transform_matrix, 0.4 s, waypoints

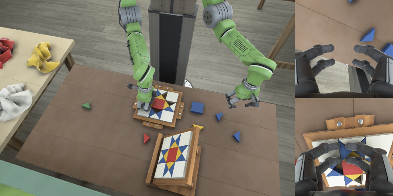R 450 -5 24, 0 0 -100, -100 9 0, 11, tips 19 -16 131, 18 11 131, -18 11 131, -18 -13 132. L 368 425 77, 0 0 -100, 35 -94 0, 39, tips 18 27 131, 18 -28 131, -18 -28 130, -18 28 131. Base. Camera 950 181 914, -51 -18 -84, -27 96 -4
right matrix: -0.086 -0.996 -0.004 0.450 -0.996 0.086 -0.004 -0.005 0.004 0.003 -1.000 0.024; gripper: 0.011; thumb: 0.019 -0.016 0.131; index: 0.018 0.011 0.131; middle: -0.018 0.011 0.131; ring: -0.018 -0.013 0.132
left matrix: 0.938 0.347 0.001 0.368 0.347 -0.938 -0.001 0.425 0.001 0.002 -1.000 0.077; gripper: 0.039; thumb: 0.018 0.027 0.131; index: 0.018 -0.028 0.131; middle: -0.018 -0.028 0.130; ring: -0.018 0.028 0.131
base: 0.000 0.000 0.000

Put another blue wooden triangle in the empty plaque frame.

right matrix: -0.086 -0.996 -0.005 0.451 -0.996 0.086 -0.004 -0.005 0.004 0.004 -1.000 0.025; gripper: 0.019; thumb: 0.019 -0.020 0.131; index: 0.018 0.016 0.131; middle: -0.018 0.016 0.131; ring: -0.018 -0.017 0.132
left matrix: 0.992 0.130 0.004 0.463 0.130 -0.992 0.000 0.445 0.004 0.001 -1.000 0.069; gripper: 0.040; middle: -0.018 -0.027 0.130
